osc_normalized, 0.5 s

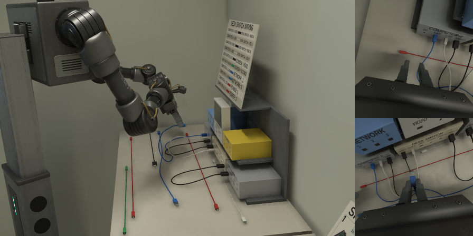R 524 -134 962, 33 -26 -91, -61 -79 0, 13. L 669 62 908, 36 -22 -91, -52 -85 0, 25. Base. Camera -459 -1422 1486, 57 76 -29, 79 -61 -5

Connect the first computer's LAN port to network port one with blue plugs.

[0.581, 0.314, 0.040, -0.009, 0.002, 0.131, 0.99, 0.000, 0.000, 0.000, 0.000, 0.000, 0.000, 0.55, 0.000, 0.000, 0.000]
